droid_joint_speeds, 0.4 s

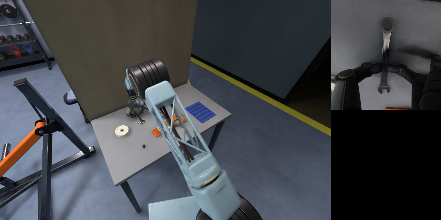R joints -26 53 -9 76 9 52 78, 816 290 5, 0 0 -100, 45 -89 0, 11, tips 0 -20 157, 30 119 162, 0 13 159, -30 118 163. Torso joints 483. Camera 22 191 789, 72 -11 -69, -15 -99 0

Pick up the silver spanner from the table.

[0.00, -0.01, 0.00, 0.00, 0.00, 0.01, 0.00, 1.00, 0.000, 0.003, 0.000, 0.000, -0.019, 0.012, 0.000, 0.000, 0.000, 0.000, -0.014, 0.009, 0.000]
